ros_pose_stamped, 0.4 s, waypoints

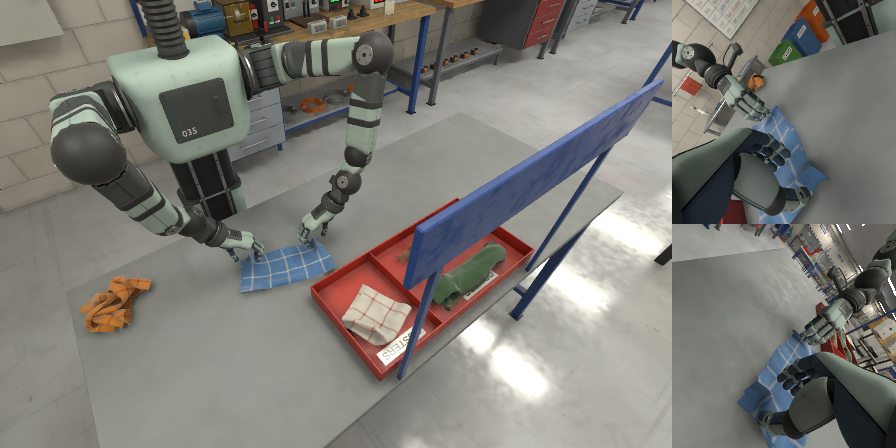R 297 -32 42, 1 -1 -100, 29 96 -1, 40, tips 12 13 104, 17 66 106, 4 65 105, -10 66 102. L 344 159 42, 0 -1 -100, 18 98 -1, 40, tips 13 -13 104, 18 -66 105, 3 -65 105, -11 -66 102. Base. Camera 922 -155 770, -58 39 -72, 57 82 -1
right_pose: {position: {x: 0.2974, y: -0.0316, z: 0.0419}, orientation: {x: 0.144, y: 0.990, z: -0.005, w: 0.004}}
right_gripper: {position: 0.0398}
right_thumb: {thumb_x: 0.0124, thumb_y: 0.0133, thumb_z: 0.1042}
right_index: {index_x: 0.0174, index_y: 0.0659, index_z: 0.1057}
right_middle: {middle_x: 0.0036, middle_y: 0.0655, middle_z: 0.1053}
right_ring: {ring_x: -0.0105, ring_y: 0.0660, ring_z: 0.1024}
left_pose: {position: {x: 0.3441, y: 0.1594, z: 0.0423}, orientation: {x: 0.092, y: 0.996, z: -0.003, w: 0.001}}
left_gripper: {position: 0.0402}
left_thumb: {thumb_x: 0.0127, thumb_y: -0.0128, thumb_z: 0.1041}
left_index: {index_x: 0.0178, index_y: -0.0659, index_z: 0.1046}
left_middle: {middle_x: 0.0031, middle_y: -0.0654, middle_z: 0.1049}
left_ring: {ring_x: -0.0106, ring_y: -0.0659, ring_z: 0.1019}
base: {forward: 0.0000, left: 0.0000, turn_left: 0.000}

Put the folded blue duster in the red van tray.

right_pose: {position: {x: 0.3212, y: -0.1125, z: 0.1006}, orientation: {x: 0.237, y: 0.972, z: -0.003, w: 0.003}}
right_gripper: {position: 0.0402}
right_thumb: {thumb_x: 0.0122, thumb_y: 0.0131, thumb_z: 0.1042}
right_index: {index_x: 0.0177, index_y: 0.0657, index_z: 0.1061}
right_middle: {middle_x: 0.0037, middle_y: 0.0662, middle_z: 0.1057}
right_ring: {ring_x: -0.0105, ring_y: 0.0656, ring_z: 0.1025}
left_pose: {position: {x: 0.3599, y: 0.1265, z: 0.0826}, orientation: {x: 0.107, y: 0.994, z: -0.002, w: 0.001}}
left_gripper: {position: 0.0401}
left_thumb: {thumb_x: 0.0126, thumb_y: -0.0130, thumb_z: 0.1041}
left_index: {index_x: 0.0179, index_y: -0.0660, index_z: 0.1046}
left_middle: {middle_x: 0.0031, middle_y: -0.0653, middle_z: 0.1049}
left_ring: {ring_x: -0.0105, ring_y: -0.0659, ring_z: 0.1019}
base: {forward: -0.0001, left: 0.0001, turn_left: 0.000}
